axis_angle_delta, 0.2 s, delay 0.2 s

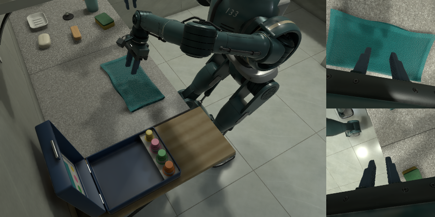R 370 -330 166, 1 18 -98, 100 0 1, 22. L 472 -44 82, 34 7 -94, 15 -99 -1, 41. Base. Camera 632 701 837, -22 -54 -81, -93 38 0

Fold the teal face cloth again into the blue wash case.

right position: 0.0 0.0 0.0
left position: 0.2 -0.4 -5.0; rotation: 0.00 0.00 -1.00 1.0
base: 0.0 0.0 0.0
